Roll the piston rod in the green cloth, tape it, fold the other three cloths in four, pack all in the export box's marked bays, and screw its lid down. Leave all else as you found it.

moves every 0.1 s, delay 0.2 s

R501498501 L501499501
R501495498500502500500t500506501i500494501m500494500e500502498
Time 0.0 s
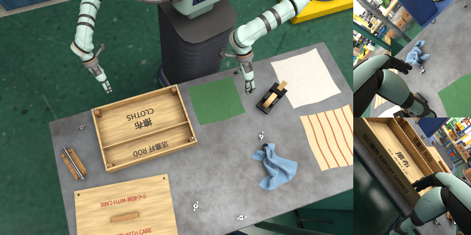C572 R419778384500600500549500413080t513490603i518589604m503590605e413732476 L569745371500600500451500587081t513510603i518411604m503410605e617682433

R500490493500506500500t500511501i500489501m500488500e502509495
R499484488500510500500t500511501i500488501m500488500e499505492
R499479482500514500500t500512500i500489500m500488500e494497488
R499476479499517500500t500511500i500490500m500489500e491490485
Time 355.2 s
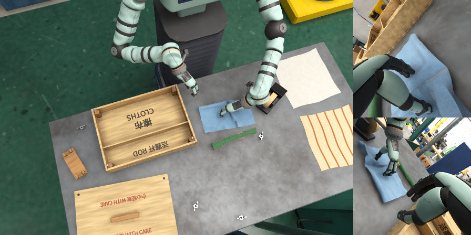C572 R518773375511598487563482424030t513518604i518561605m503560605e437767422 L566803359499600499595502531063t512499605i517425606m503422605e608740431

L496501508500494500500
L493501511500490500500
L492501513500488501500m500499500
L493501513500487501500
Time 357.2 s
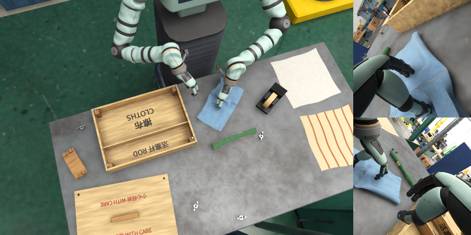C572 R518773375511598487563482424030t513518604i518561605m503560605e437767422 L556803375500600499531501595065t511500604i517424606m503420605e618752448

L499500506500485500500
L498501505500485500500
L499501504499486499500
L499500504499486499500
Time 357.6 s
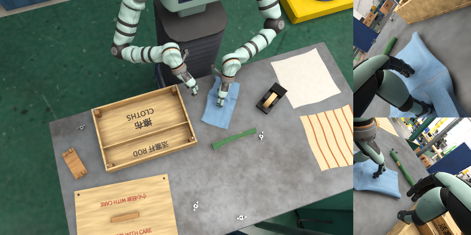C572 R518773375511598487563482424030t513518604i518561605m503560605e437767422 L555803377499600499509501600065t511500604i517424606m503420605e613758451

L499500504499485500500e487510504
L500501504499485500500
L500501504500485500500
L499501504500485500500m500501500
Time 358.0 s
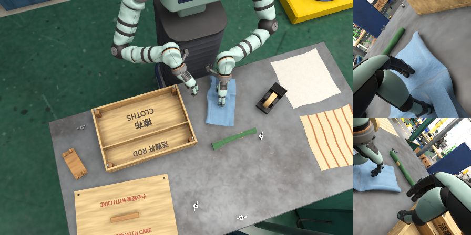C572 R518774375511598487563482424030t513518604i518561605m503560605e437767422 L555803378500600498488502599065t511499604i517424606m503421605e607762453

L499500504499488500500
L500500503499491500500
L500501502499495499500
hold
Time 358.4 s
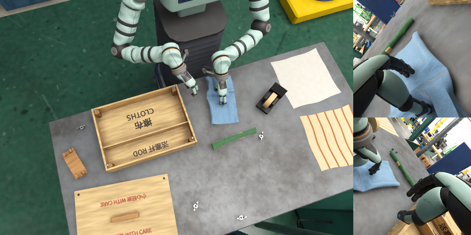C572 R518773375511598487563482424030t513518604i518561605m503560605e437767422 L554803379500600498471502596064t511499604i517424606m503421605e601766455

L500501501500499500500
hold
hold
hold
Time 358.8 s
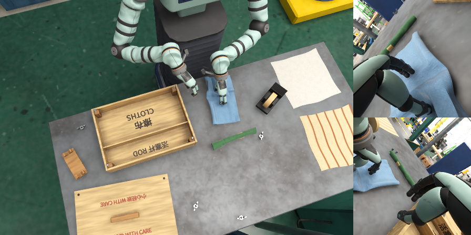C572 R518773375511598487563482424030t513518604i518561605m503560605e437767422 L554803379501600499469501595064t511500604i517424606m503421605e600766455

L501494502
L502488503499501500500
L505483506499505500500t501502500i500496500m500498500
L509481510499510500500t500504500i500495500m500497500e522493503
L513484512499514500500e531489505
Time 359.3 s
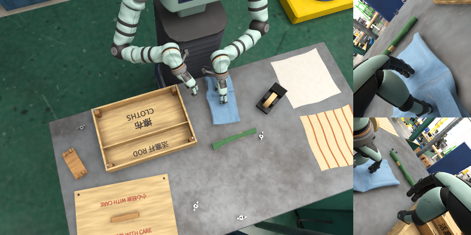C572 R518774374511598487563483424030t513518604i518561605m503560605e437767422 L555800380501600498470502596064t513499604i517424606m503421605e602766456

L514488514500516500500e533488507
L515490515500516500500
L515490514500517501500
L514490514500517501500
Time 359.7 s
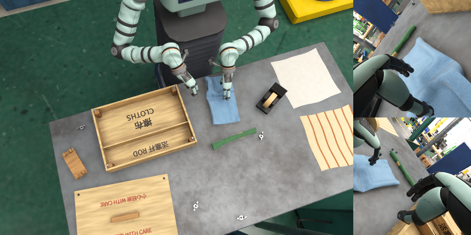C572 R518774375511598487563482424030t513518604i518561605m503560605e437767422 L560794385500600497492503600072t513503604i517419606m503419605e616761459

L514490515500517500500
L514490515500517500500
L514491514500516500500
L514491514500516500500
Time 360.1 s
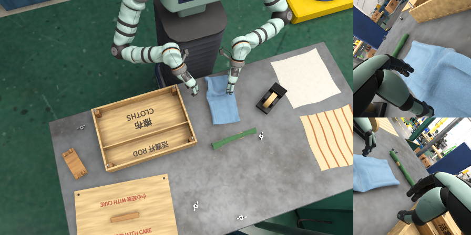C572 R518773375511598487563482424030t513518604i518561605m503560605e437767422 L567790391499600497518503598072t513503604i517419606m503419605e629753465

L514491514500516501500
L511493510500512501500
L506495506500507500500
L502497503500504500500
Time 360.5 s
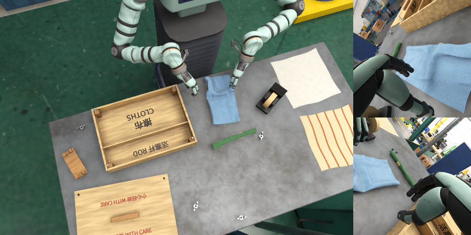C572 R518773375511598487563482424030t513518604i518561605m503560605e437767422 L573787397498600496540504591072t513503604i517419606m503419605e639744470

hold
L500499501
hold
hold
